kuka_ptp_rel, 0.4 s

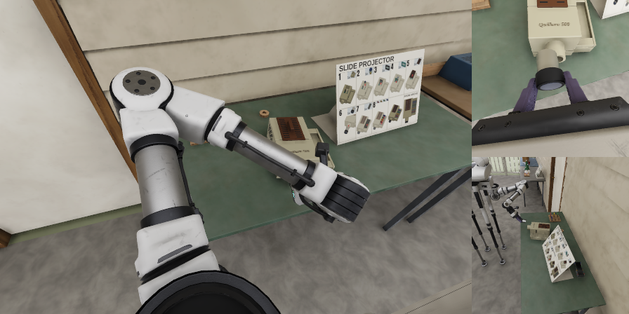R joints -10 107 96 145 -57 -90 45, 513 -306 138, 61 -25 -75, -15 -97 20, 46. Torso joints 628. Base. Camera 245 -24 618, 64 -20 -74, -30 -95 0

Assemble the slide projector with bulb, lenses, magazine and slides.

PTP_REL {A1 14.00, A2 -1.68, A3 15.25, A4 -3.39, A5 9.41, A6 -6.54, A7 -3.08}
GRIP(36.4)
SET_torso({t1 1.8})
